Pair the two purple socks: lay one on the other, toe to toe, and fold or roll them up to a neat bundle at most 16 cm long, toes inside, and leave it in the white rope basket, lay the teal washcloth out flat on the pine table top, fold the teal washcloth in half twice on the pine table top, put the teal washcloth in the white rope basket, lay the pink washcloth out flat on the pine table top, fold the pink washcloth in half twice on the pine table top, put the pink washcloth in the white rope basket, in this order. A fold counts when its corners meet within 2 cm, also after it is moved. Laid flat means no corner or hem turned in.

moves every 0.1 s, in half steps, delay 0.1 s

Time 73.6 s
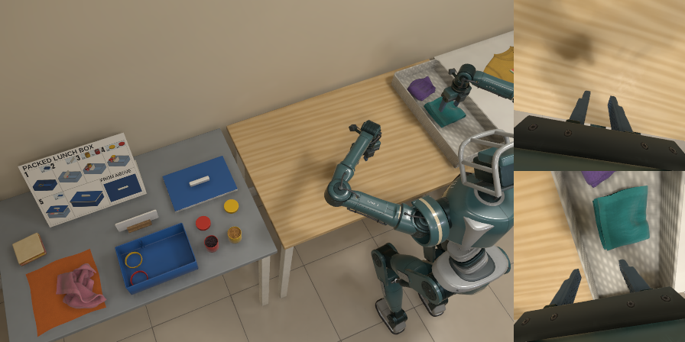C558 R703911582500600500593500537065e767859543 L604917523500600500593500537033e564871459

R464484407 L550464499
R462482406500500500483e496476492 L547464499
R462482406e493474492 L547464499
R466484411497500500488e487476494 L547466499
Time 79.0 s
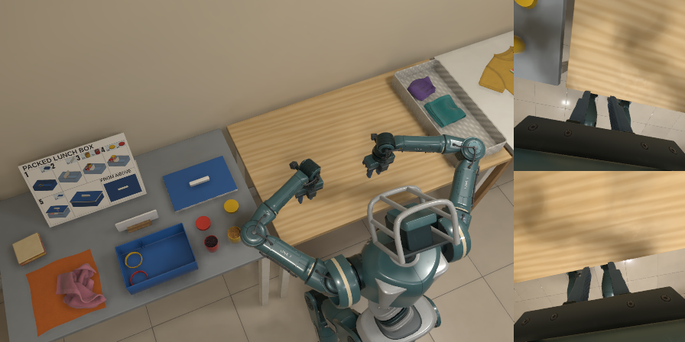C558 R607905497500600500593500537032e680851488 L537905469500600500593500537033e485864415

B500512499
B500514499
B500515500
B500517500
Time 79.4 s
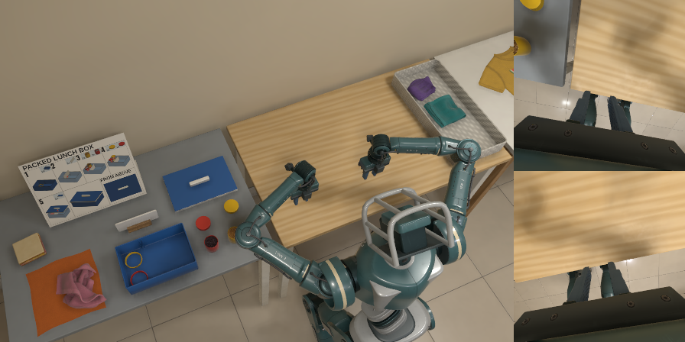C558 R602905495500600500593500537032e675851486 L532905467500600500593500537033e480864413

B500518500
B500519500
B500520500
B501521500
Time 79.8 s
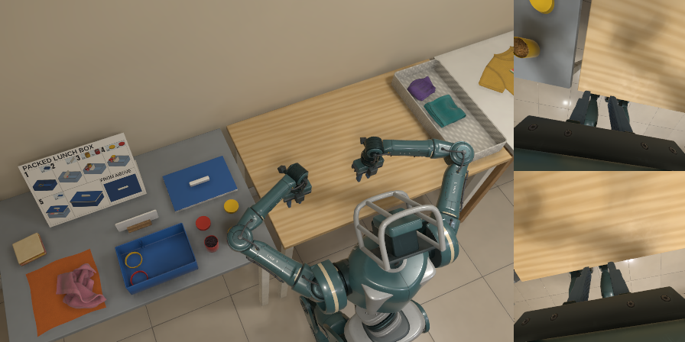C558 R595905492500600500593500537032e668851483 L525905464500600500593500537033e473864410

B501523500
B500525500
B500526500
B500526500
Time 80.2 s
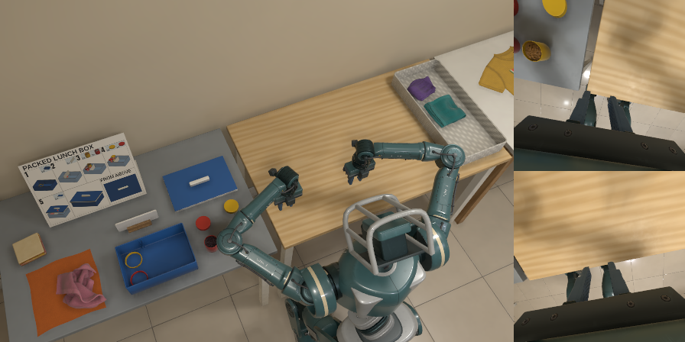C558 R587906489500600500593500537032e661851480 L517905462500600500593500537033e466864407

B500527500
B500528499
B500530499
B500531500
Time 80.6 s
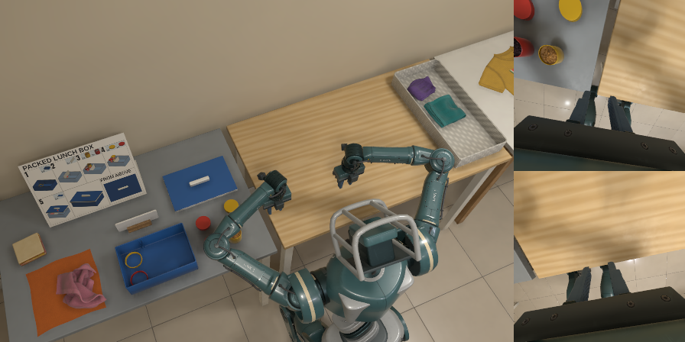C558 R576905485500600500593500537032e650851476 L506905457500600500593500537033e455864403

B500532500
B500533500
B500533500
B500534500
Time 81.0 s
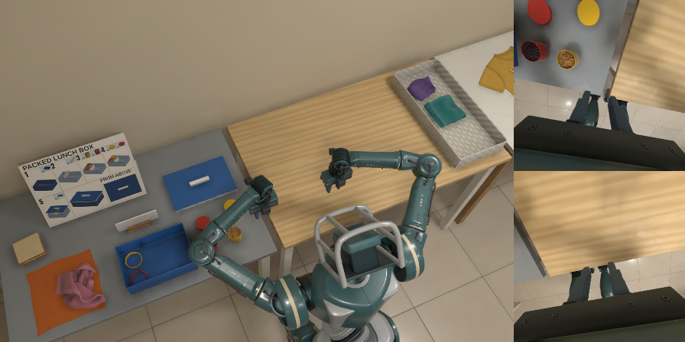C558 R564905480500600500593500537032e638851471 L494905453500600500593500537033e443864399

B500535499
B500537499
B500537500
B501538500
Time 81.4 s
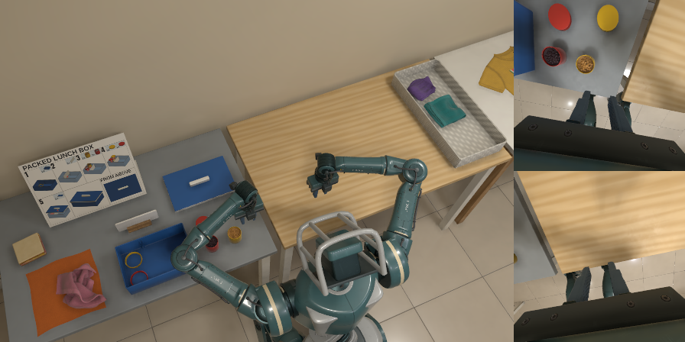C558 R549905474500600500593500537032e621851464 L479905447500600500593500537033e426864392

B501538500
B500538500
B500539500
B500540499
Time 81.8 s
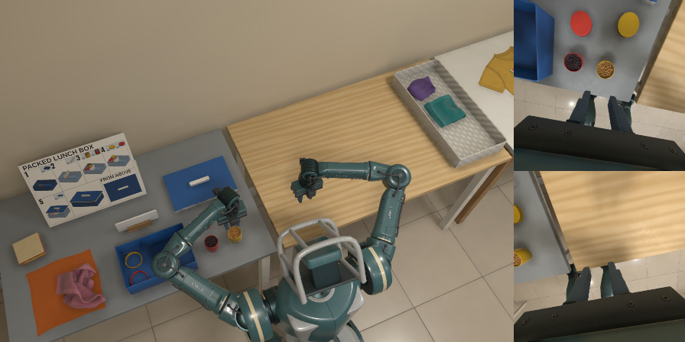C558 R535906469500600500593500537032e610851460 L466905442500600500593500537033e414864388

B500541499
B500541500
B500541500
B500542500
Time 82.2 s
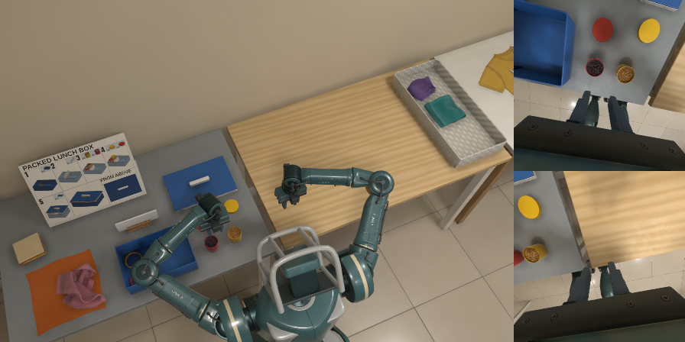C558 R520905463500600500593500537032e594851454 L450905436500600500593500537033e399864382

B500543500
B500543500
B500542499
B501543499
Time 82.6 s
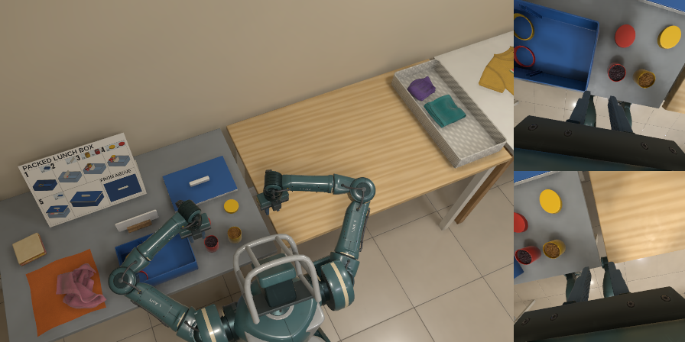C558 R501905456500600500593500537032e573851446 L431905428500600500593500537033e378864374

B501543500
B500543500
B500543500
B500544499
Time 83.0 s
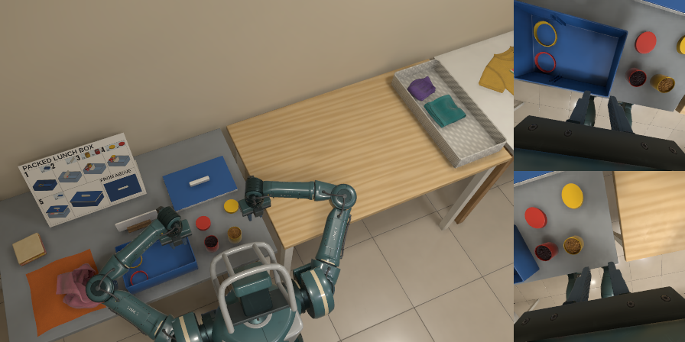C558 R485906450500600500593500537032e557851439 L415905422500600500593500536033e361864368

B500543500
B500543500
B500543500
B500543499
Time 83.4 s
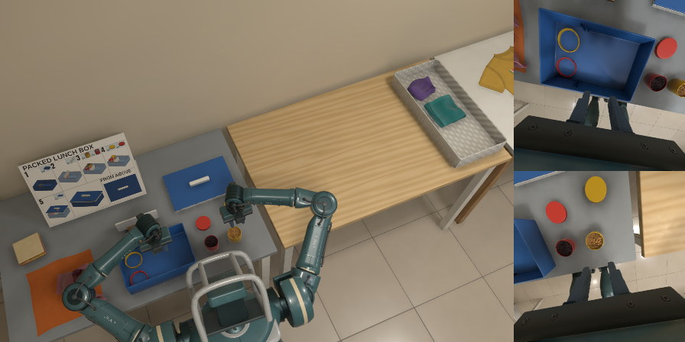C558 R468905443500600500593500537032e540851433 L398905416500600500593500536033e344864361

B500543499
B500542500
B500541500
B501542500
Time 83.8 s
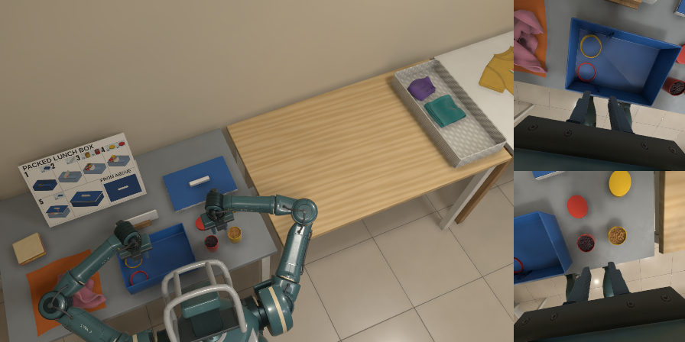C558 R451905437500600500593500537032e523851426 L381905409500600500593500536033e328864355

B501541500
B500541500
B500540499
B500540499
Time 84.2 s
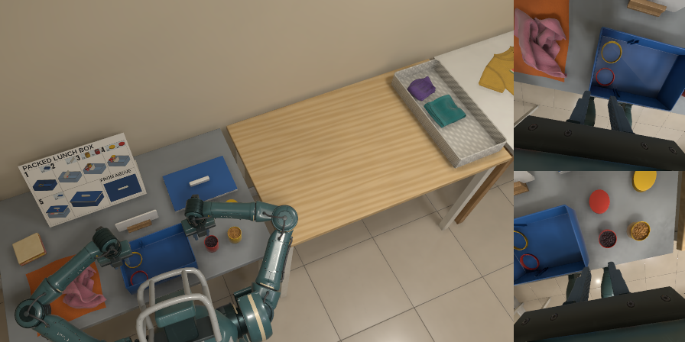C558 R435905431500600500593500536032e508851420 L365905404500600500593500536033e312864349

B500539500
B500538500
B500538500
B500536500
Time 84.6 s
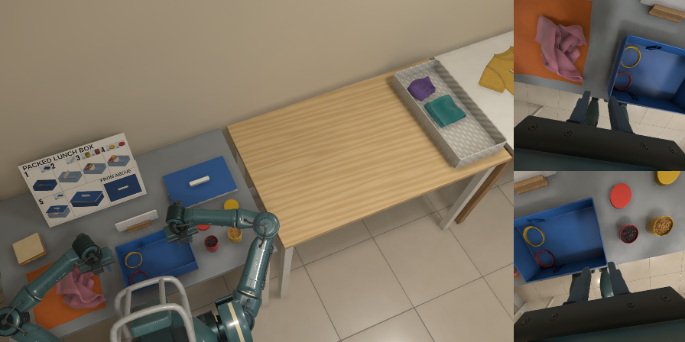C558 R422905425500600500593500536032e496851416 L352905398500600500593500536033e300864345

B500536500
B500535499
B500534499
B500534500
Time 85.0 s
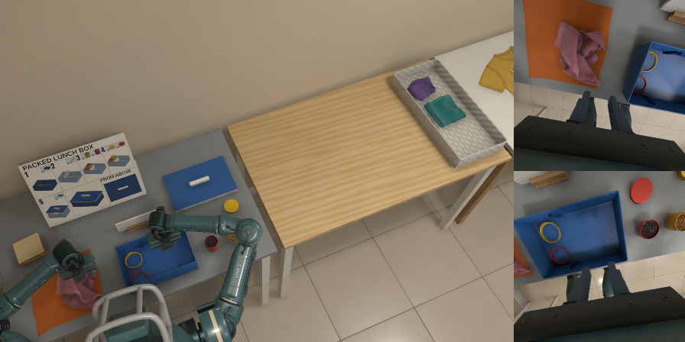C558 R406905419500600500593500536032e479851409 L336905393500600500593500536033e283864338

B501533500
B501532500
B500530500
B500529500
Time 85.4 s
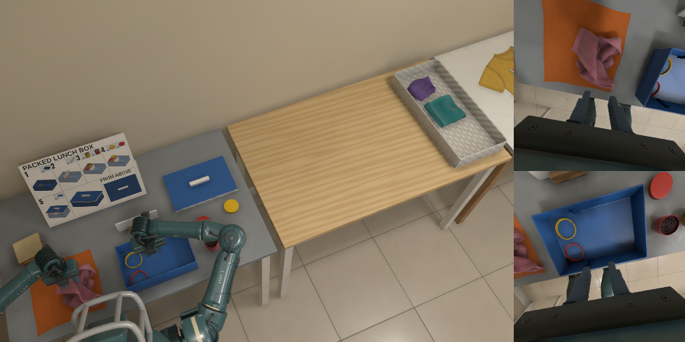C558 R393905415500600500593500536032e466851404 L323905388500600500593500536033e270864334

B500529499
B500528499
B500527500
B500525500
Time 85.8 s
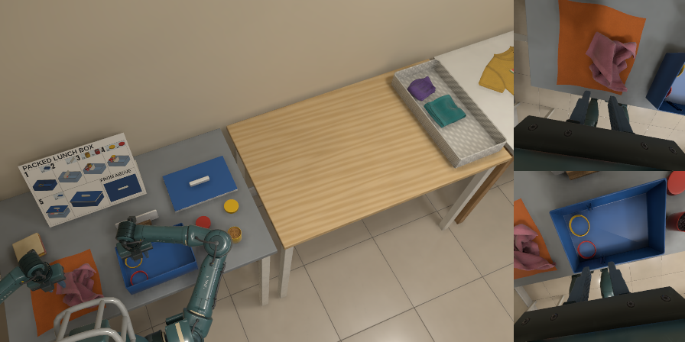C558 R382905410500600500593500536032e455851400 L312905384500600500593500536033e259864330

B500524500
B500523500
B500522500
B500520500
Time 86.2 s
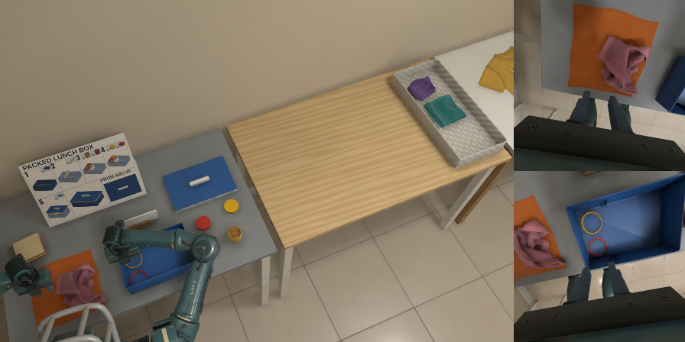C558 R373905407500600500593500536032e446851397 L303905380500600500593500536033e250864326

B500519500
B500518500
B500517500
B500516500
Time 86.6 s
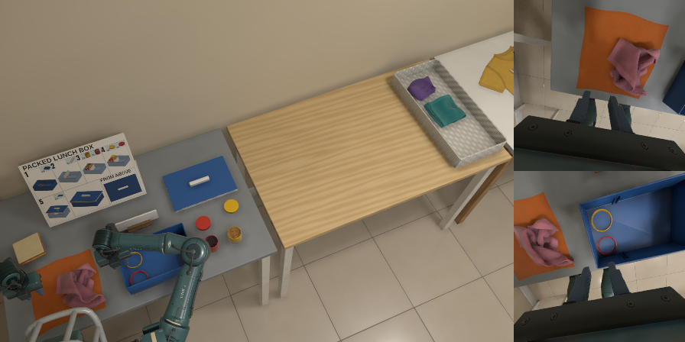C558 R366905404500600500593500536032e439851394 L295905377500600500593500536033e243864324

B500514500
B500513500
B500511500
B500510500
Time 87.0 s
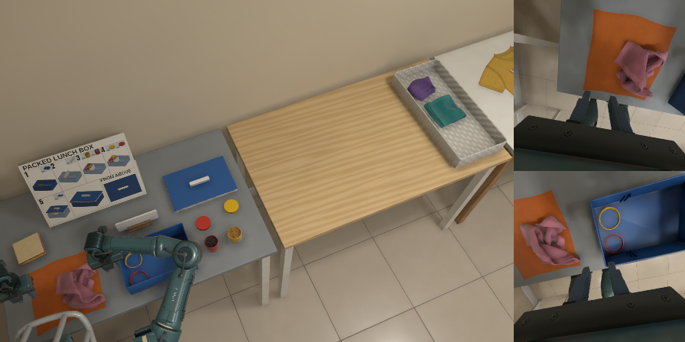C558 R360905402500600500593500536032e434851392 L290905375500600500593500536033e238864322

B500508500
B500507500
B500506499
B500505499
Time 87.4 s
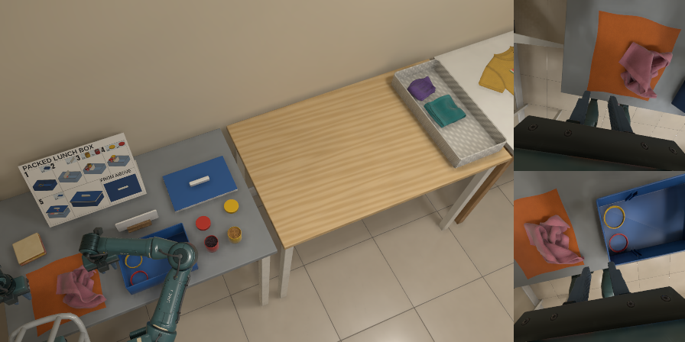C558 R357905401500600500593500536032e431851391 L287905374500600500593500536033e235864321

hold
hold
hold
R487518490500522503503 L510522516498510499497
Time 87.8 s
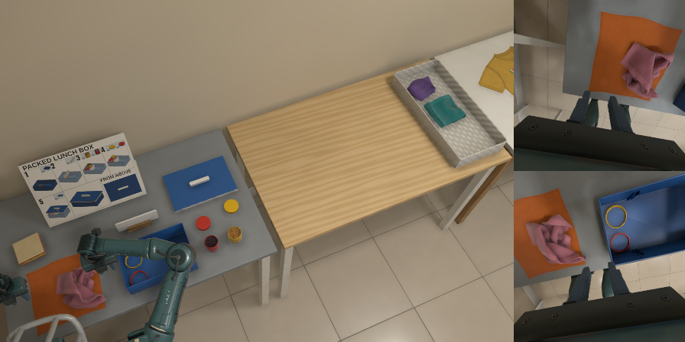C558 R356905401500600500593500536032e430851391 L286905374500600500593500536033e234864320

R472536480498546506507 L518544532497520500500
R461552475498562509500 L524564547496526499500
R457558471500570510503 L529570554496530499500
R455560467501576511500e468498508 L530574555496534499500
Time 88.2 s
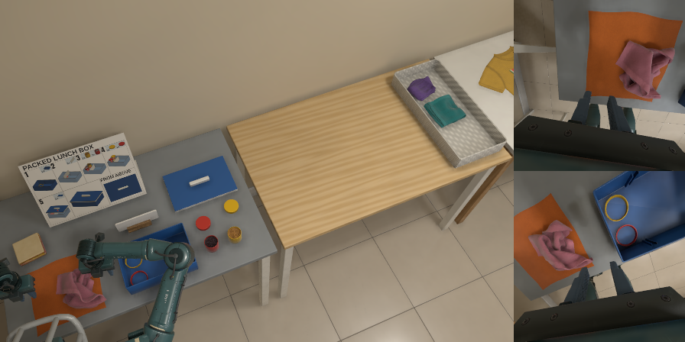C558 R350913396495600500600505503042e426853393 L290915381501600497598500522030e239870329

R454560468501576511504e461494507 L529574554496534499500
R457564471503572510500 L527576552497530500500
R461568475504564508500 L527576547497526500497
R474570482502544507500 L518570532498518499497
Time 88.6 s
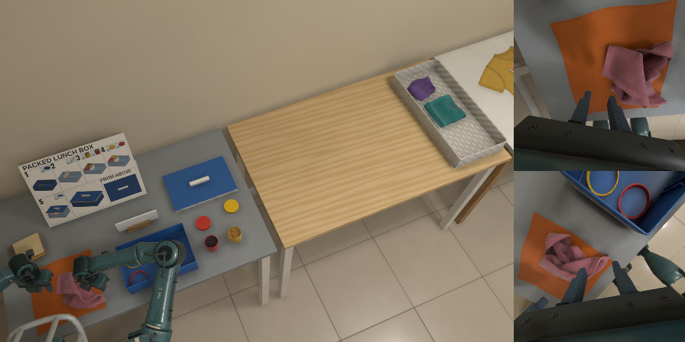C558 R341927390490599506587511453046e417853395 L297931392500600494600500499030e248877340

R487570490502524504500 L508564516500510500500
R495568496 L501556506
R498564499 L502550501
R500560500e485526509 L500546500
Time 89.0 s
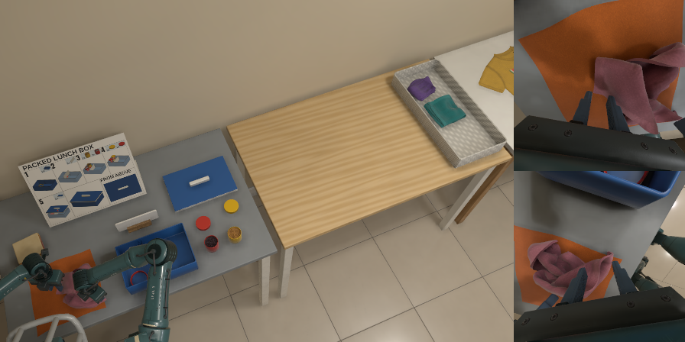C558 R338941388489599508578514439046e411859397 L298944395499600493600500492027e250883342

R502552501500500500484e489520507 L500540500500500500491
R507530498 L502526501
R512510492500500500490 L503510500500500500490
R513508490500500500490 L504510498
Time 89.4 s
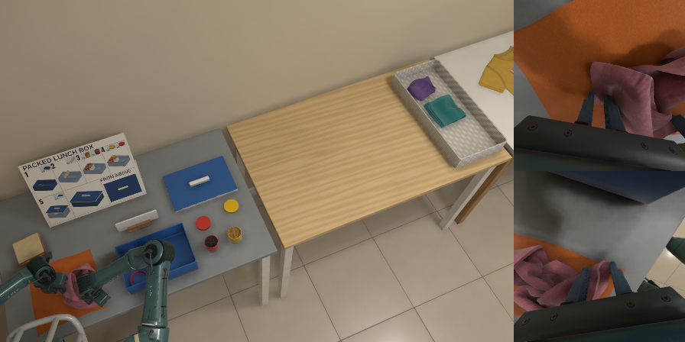C558 R339949387489599509578514439030e410861398 L299950395499600493600500492016e250886342

R516508490500500500490 L501510498500500500494
R516508490498500499490 L504510498500500500495
R515506491498500499490
R511506493498500499490 L501510498497500500500
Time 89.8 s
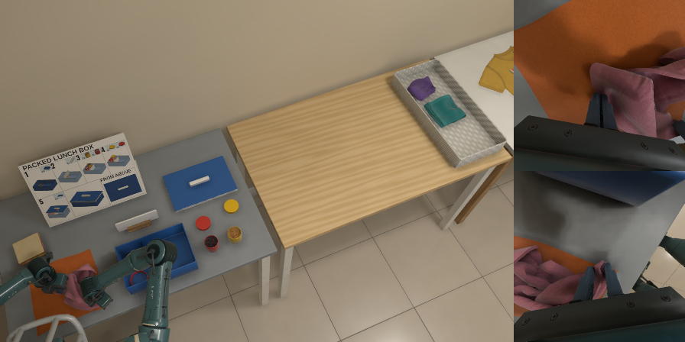C558 R341949386489599509578515439020e412861398 L300950395499600494600500492001e250886342

R508506496498500499490
R503506500498500499493 L501510498
R503506500498500499494
R503506500498500499495
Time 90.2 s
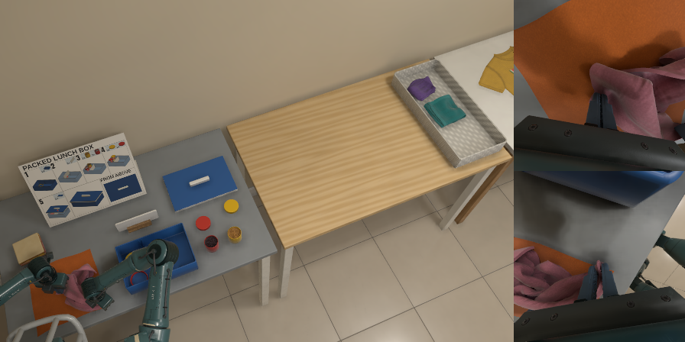C558 R342949385488599509578515439010e413861398 L300949395499600494600500492001e251886342

R503506500498500499495
R503508500500500497495
hold
hold
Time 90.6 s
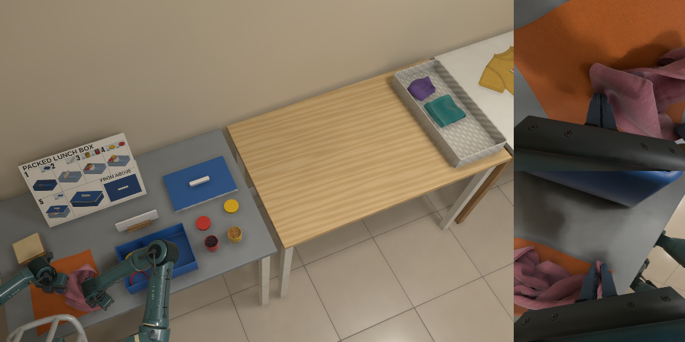C558 R342949385488599509578515439008e413861398 L300949395499600494600500492001e251886342

R503506500498500499500
hold
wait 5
L501492498498500499519
L501478498500500497535
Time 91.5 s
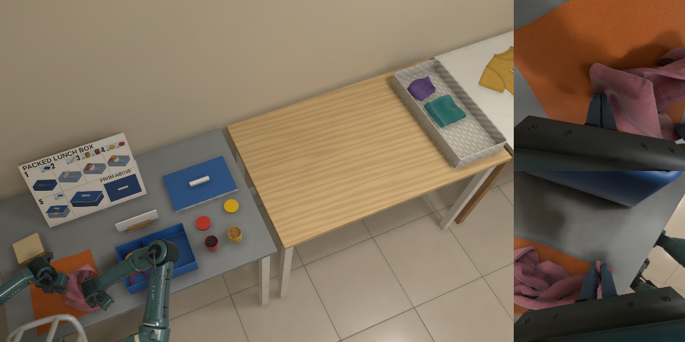C558 R342949385488599509578515439008e413861398 L300949395499600494600500492001e251886342

L496480502506496489500
L492490507514492483500
L493508505511494486500
L498522503
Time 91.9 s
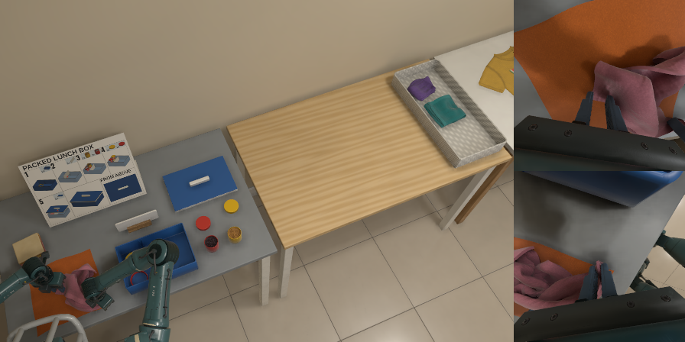C558 R342949385488599509578515439008e413861398 L299946396506600498600494494027e247885339

L502528501
L500524500500500500488
L503514500
L506514499498500499478
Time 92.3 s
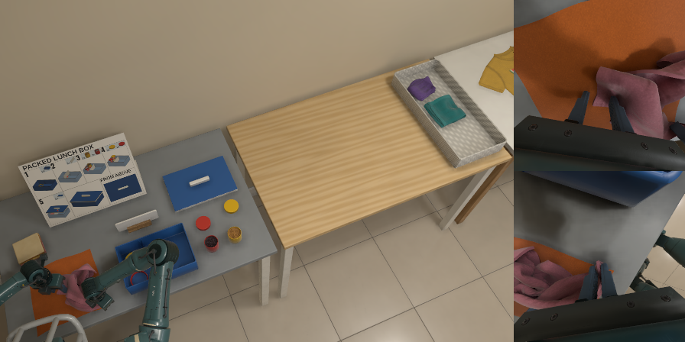C558 R342949385488599509578515439008e413861398 L298950396508600501600492495031e246888338

L511514499
L506514499499500502492
L506514499499500502494e505500504
L503514500e503500502
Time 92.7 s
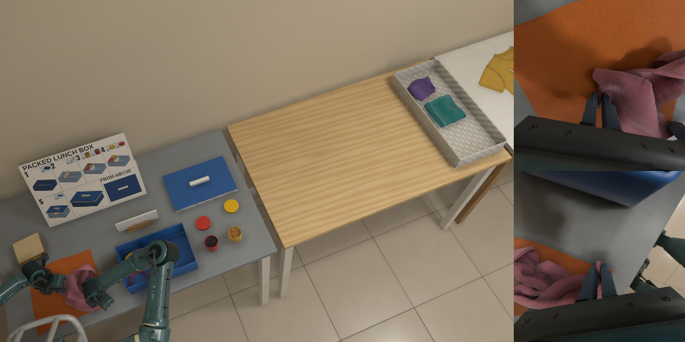C558 R342949385488599509578515439008e413861398 L300950396509600500599491495008e246888339

Le502502501
hold
hold
hold
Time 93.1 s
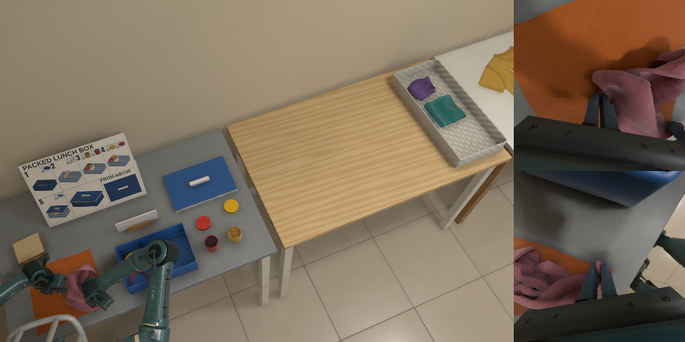C558 R342949385488599509578515439008e413861398 L301950396509600500599491495006e247887339

R503478500 L501484498
R503446500 L501450498
R502414501 L500416500
R501400498e525448479 L500398500
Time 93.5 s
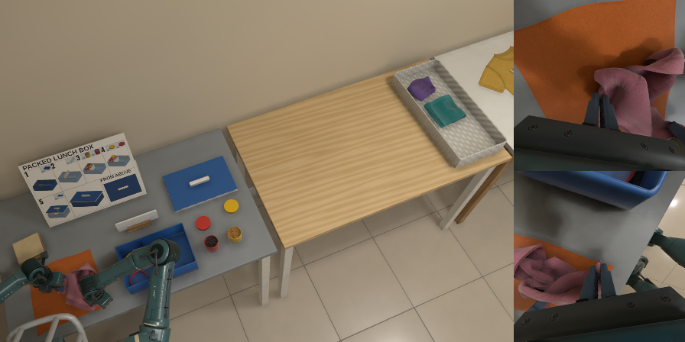C558 R342939385489599509578514439007e416856396 L301941396509600500599491495005e246883339

R500396500e521448476 L500392500
R500396500e521452476 L500390500
R502396501e517458475 L500392497500498500500
R502396504500502500500 L499392494
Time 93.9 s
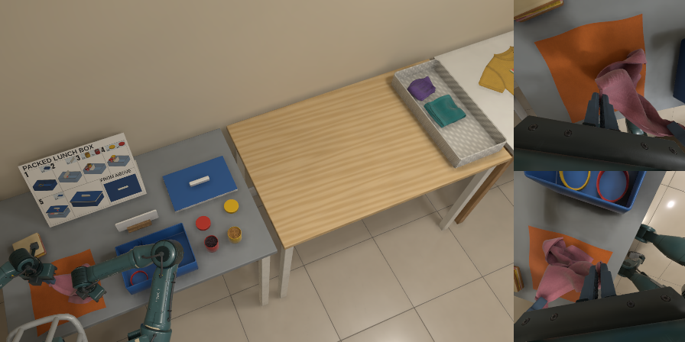C558 R342920385489599509578514439007e420848392 L301920396508600500600492495005e247875339

R501398506 L499394492502498501500
R500396510501504498500 L499392489505496504500
R503398512501506498500 L498396483505494504500e507444488
R503398515503508500500 L496396479506492505500e506436479
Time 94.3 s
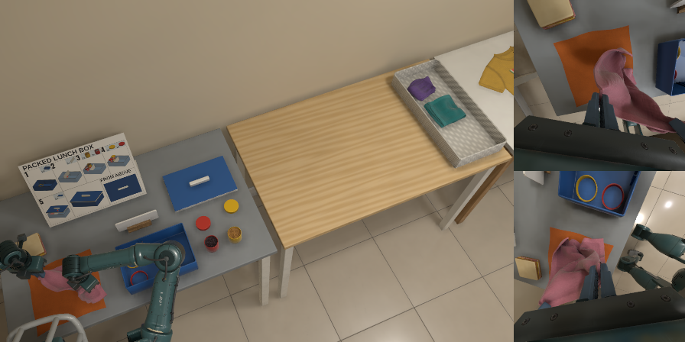C558 R343898387489599509577514437007e423841387 L300898394507600502600493498005e248864338

R504398521504508498500 L493396477508490506500e506424469
R503398522504508498500 L494398472508490506500e510418462
R503398525504510498500 L494398469508490506500e512418456
R504398527504512498500 L492398468509488507500e519418451
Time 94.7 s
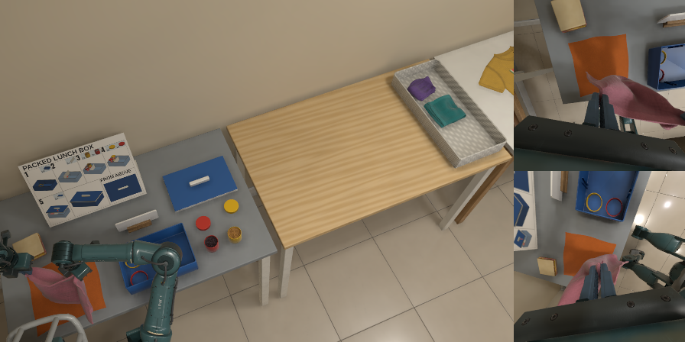C558 R344874392491599513572515433007e422832381 L299874388502600509600498505005e250844330

R504398527504512498500 L492396468509488507500e524418447
R504402524504510498500 L492400468509488507500e532420444
R503416522503508500500 L496416473507490508500e533434452
R503436518501508498500 L496436479505492507500e526456467
